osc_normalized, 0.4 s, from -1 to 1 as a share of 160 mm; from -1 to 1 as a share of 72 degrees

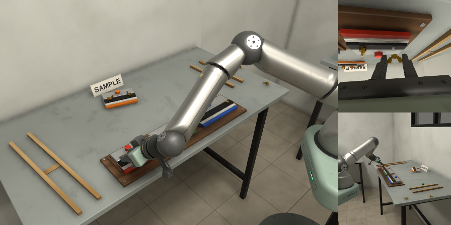R 729 161 70, 69 -33 -64, 43 90 0, 31. Camera 481 813 768, 13 -78 -61, -99 -17 0

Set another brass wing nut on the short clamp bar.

[-0.003, -0.004, -0.031, 0.000, 0.000, 0.000, 1.00]
